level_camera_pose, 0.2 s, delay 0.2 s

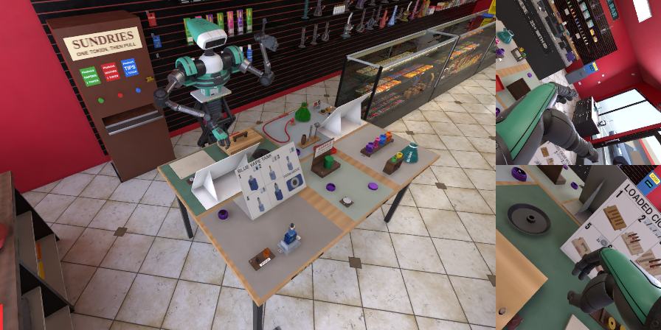R -175 1023 1408, 4 100 0, 76 -3 -65, 28, tips 15 25 124, 24 68 126, 6 68 126, -10 40 66, -21 39 60. L 112 449 1716, -32 -14 -94, -92 -18 34, 96, tips 15 12 123, 21 -106 124, 4 -106 125, -13 -107 122, -28 -104 102. Base. Camera 1136, -1 65 76, 100 2 0
R456756602504600500576497435028t500500500i500500500m500500500r500500500l500500500 L528612679468486406408482534096t500500500i500500500m500500500r500500500l500500500 B500500500

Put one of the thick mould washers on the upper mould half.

R451756591501600497518497402028
